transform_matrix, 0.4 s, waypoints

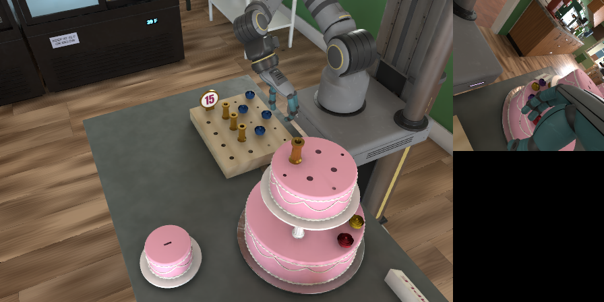R 302 62 956, 1 -1 -100, -29 96 -1, 38, tips 12 14 105, 20 65 106, 5 65 105. Base. Camera 733 697 1571, -29 -65 -70, -91 42 -2
matrix: -0.957 -0.291 0.009 0.302 -0.291 0.957 -0.005 0.062 -0.007 -0.007 -1.000 0.956; gripper: 0.038; thumb: 0.012 0.014 0.105; index: 0.020 0.065 0.106; middle: 0.005 0.065 0.105
base: 0.000 0.000 0.000

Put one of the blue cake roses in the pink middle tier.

matrix: -0.999 -0.049 0.004 0.302 -0.049 0.999 -0.008 -0.037 -0.004 -0.008 -1.000 0.849
